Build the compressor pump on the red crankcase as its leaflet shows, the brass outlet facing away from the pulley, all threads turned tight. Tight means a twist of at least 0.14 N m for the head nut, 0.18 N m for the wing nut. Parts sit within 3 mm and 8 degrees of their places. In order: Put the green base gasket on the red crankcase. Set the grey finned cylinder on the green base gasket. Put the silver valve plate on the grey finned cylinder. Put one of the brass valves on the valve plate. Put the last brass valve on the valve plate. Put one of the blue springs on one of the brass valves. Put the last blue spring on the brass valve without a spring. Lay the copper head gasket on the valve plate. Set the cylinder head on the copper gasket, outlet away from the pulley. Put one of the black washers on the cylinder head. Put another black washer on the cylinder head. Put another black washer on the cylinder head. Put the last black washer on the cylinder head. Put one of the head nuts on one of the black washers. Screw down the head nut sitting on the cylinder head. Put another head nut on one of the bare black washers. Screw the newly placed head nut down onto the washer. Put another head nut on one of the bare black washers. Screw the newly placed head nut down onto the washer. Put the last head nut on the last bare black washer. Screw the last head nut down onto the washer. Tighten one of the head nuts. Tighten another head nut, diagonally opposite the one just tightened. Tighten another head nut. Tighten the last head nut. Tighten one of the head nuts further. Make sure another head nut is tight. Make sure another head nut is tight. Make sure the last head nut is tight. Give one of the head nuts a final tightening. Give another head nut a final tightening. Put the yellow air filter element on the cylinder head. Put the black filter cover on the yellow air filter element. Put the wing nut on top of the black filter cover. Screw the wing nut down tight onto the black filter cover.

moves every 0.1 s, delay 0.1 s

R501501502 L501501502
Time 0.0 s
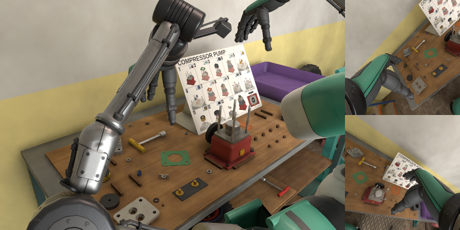C528 R556542448500600500451500587096t515488623i521606624m504606625r487607622l472604602e641543424 L494562385500600500548500412096t515512623i521394624m504394625r487393622l472396602e473565307

R501497501 L501497501e497506498
R502488499e491492501 L502488500e494505505
R502479498501500501500e489486502 L502479499500500501500e494499510
R502474499e488481499 L502474500e496494511
R502475501e487479496 L501474501e498494513
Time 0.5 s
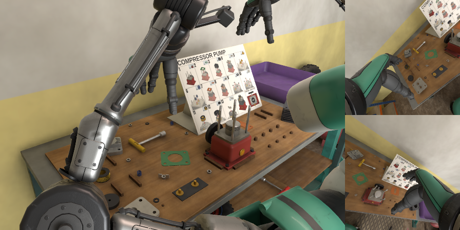C528 R557534447499600501451499587096t515488623i521606624m504606625r487607622l472604602e639539425 L495554384500600501548501412096t515512623i521394624m504394625r487393622l472396602e471563314

R500480503e488480496 L500479503e498495510
R499486506499500499500e491481497 L498485505e499494502
R498495507e493485499 L498493506499500499500e499494492
R499501505e494493500
L500503503
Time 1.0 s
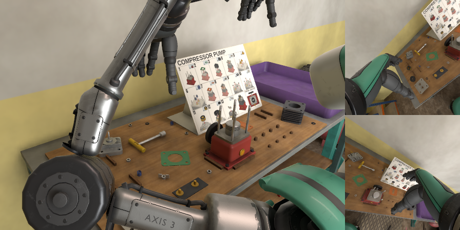C528 R557527448500600500451500587096t515488623i521606624m504606625r487607622l472604602e637533425 L494547385501600500548500412096t515512623i521394624m504394625r487393622l472396602e471558318

hold
hold
L501499502
hold
Li499500500m500507500r500502500
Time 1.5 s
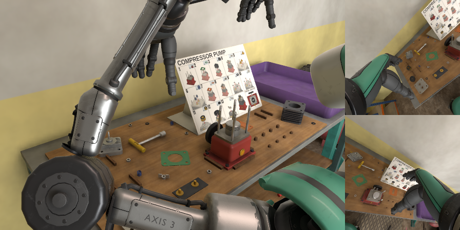C528 R557527448500600500451500587096t515488623i521606624m504606625r487607622l472604602e637533425 L494547385501600500548500412096t515512623i521394624m504394625r487393622l472396602e471559318

Li497500500m500533494r500520501l501508504
Li495500500m501555473r501551487l503537506
Lm502549457r502561457l507561486
Li497500500m502526462r502540448l506552460
Ll504524456
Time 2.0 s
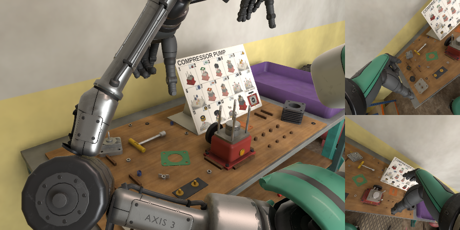C528 R557527448500600500451500587096t515488623i521606624m504606625r487607622l472604602e637533425 L494547385501600500548500412072t515512623i516396624m506455584r489459582l478458588e471559318

Lm500502493r501501488l500503472
Lm500500495r500500498l500500492
R501502502 Lt500498501i500507502m500500496r500500497l500499496
R506504503e502496497 L501505505500498500500t500492501i500512501
R514508504e512496497 L501511510500495500500t500488501i500515498r500500497e499503489
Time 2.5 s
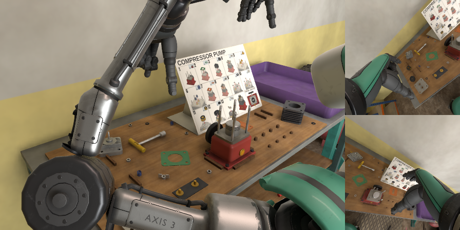C528 R557528448501600501451500587096t515488623i521606624m504606625r487607622l472604602e638533425 L494548385501600500549500413065t515510624i515402626m506457575r490460567l478461560e471559318

R527514506e525503501 L502520518500491501500t500487501i500511494e499501488
R538519508e534511504 L502528524500487501500i500511487e499497489
R548524510 L503537531500484500500i501511485e500498493
R552526511499500500500 L503542534500482500500t500499497i501510489e500501503
R553527511 L503543535500482500500t500495493i500503496e500505512
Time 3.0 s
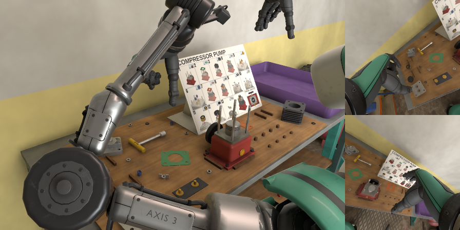C528 R576537451500600501451499587096t515488623i521606624m504606625r487607622l472604602e659541427 L495563397500600500567500426041t515496624i516424608m506457575r490460566l478460559e472557320

R553527511 L502543535500481501500t500489485i500503499e501503515
R553528510 L502544535501481501500t500489484i500503500e502501515
R553526510499500500500 L502543535501481501500t501491489e504500519
R553527510 L503543535501481500500t499500501i500503499e506498521
R552527510 L502544535500481501500t500493499i501509497m500500498r500499498l501500498e508502527
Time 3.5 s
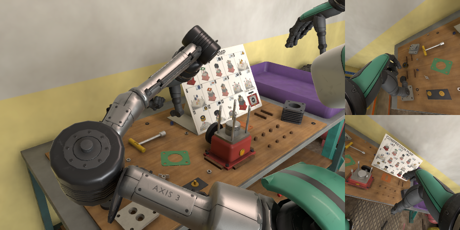C528 R603550455500600500451500587096t515488623i521606624m504606625r487607622l472604602e682556422 L496585414500600500588500452025t516483608i517428608m506457575r490460566l478460559e475557334

R549525510 L502543535500481501500t500498498i500499500m500500499r500499500l501500500e508503528
R544523509 L502544535500481501500t501500497i500497501r500500501e512503529
R532516507 L502542535501481501500t501500499m500500501e514504529
R521512505 L502544535501481501500e516512532
L502544535501481500500e518517533
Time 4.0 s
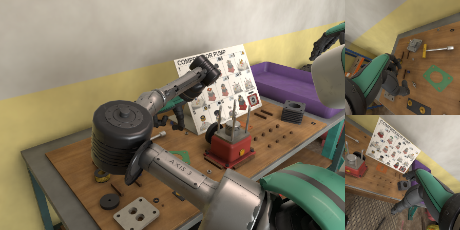C528 R622559459500600500451500587096t515488623i521606624m504606625r487607622l472604602e695567412 L497606431499600500599501484022t517480607i517428607m506457574r490460566l479461559e484559353

R503503503 L502544534500482500500e520519531
L501543529500485500500e518520526
L501538523501488501500
L501529514501493501500
L501520507
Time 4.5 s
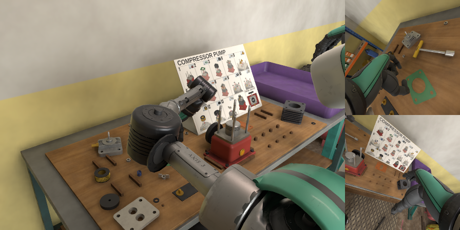C528 R623560459500600500451500587096t515488623i521606624m504606625r487607622l472604602e696567412 L497626443498600499600502509022t517479607i517428607m506457574r490460566l479461559e494569368

hold
L500504501
hold
hold
hold
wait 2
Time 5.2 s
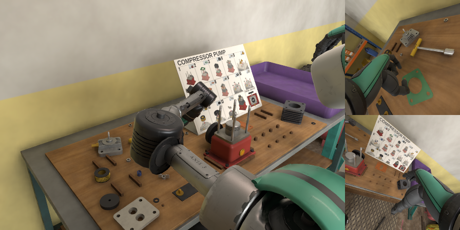C528 R623560459500600500451500587096t515488623i521606624m504606625r487607622l472604602e696567412 L497628443498600500600502509022t517479607i517428607m506457574r490460566l479461559e494570368

R501502503 L500502504
R501503503
hold
hold
hold
L500508504
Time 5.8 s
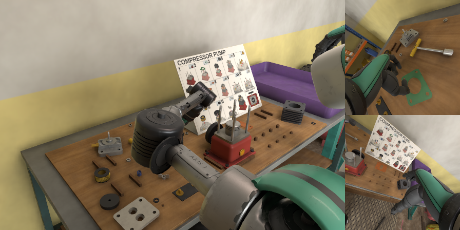C528 R623560459500600500451500587096t515488623i521606624m504606625r487607622l472604602e696567412 L497628443498600500600502509022t517479607i517428607m506457574r490460566l479461559e495570368

L499515507500501500500
L499523507
L499525506
L500522504
L500514503
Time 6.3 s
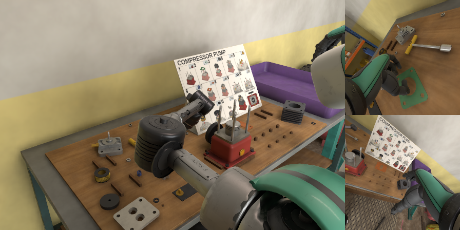C528 R623560459500600500451500587096t515488623i521606624m504606625r487607622l472604602e696567412 L497638445498600500600502508022t517479607i517428607m506457574r490460566l479461559e496575370

L500507502
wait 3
L500502502
L500503502
hold
L501503502
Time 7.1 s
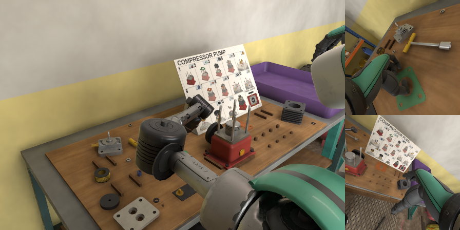C528 R623560459500600500451500587096t515488623i521606624m504606625r487607622l472604602e696567412 L497639445498600500600502508022t517479607i517428607m506457574r490460566l479461559e496576370

L501503502
hold
L500502502
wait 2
Lt500495499i500505500
hold
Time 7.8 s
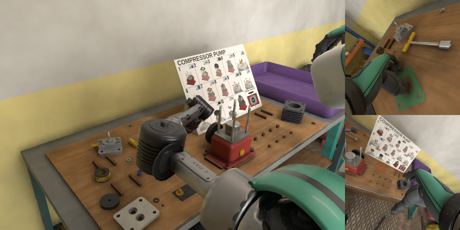C528 R623560459500600500451500587096t515488623i521606624m504606625r487607622l472604602e696567412 L497640445498600500600502508022t517479607i517428607m506457574r490460566l479461559e496576370

Li500505500
Lt501498500i501505500
Li501505500
Lt500498500i500505500
Lt500497500i500505500
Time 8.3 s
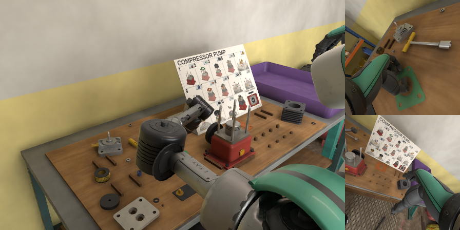C528 R623560459500600500451500587096t515488623i521606624m504606625r487607622l472604602e696567412 L497640445498600500600502508012t518473606i518436608m506457574r490460566l479461559e496576370

Lt500496500i500505500
Lt500496500i500505500
Lt500496500i501505500
Lt500496500i501505500
Lt500496500i501505500
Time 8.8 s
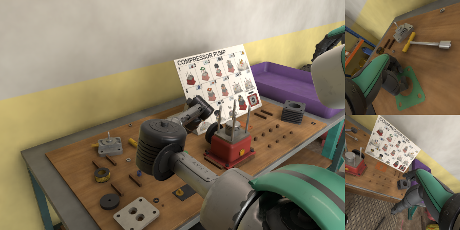C528 R623560459500600500451500587096t515488623i521606624m504606625r487607622l472604602e696567412 L497640445498600500600502508002t517468606i519444608m506457574r490460566l479461559e496576370

Lt500496500i500505500
Lt500497500
Lt500497500
L500502502t500497500
L500503502t500496500
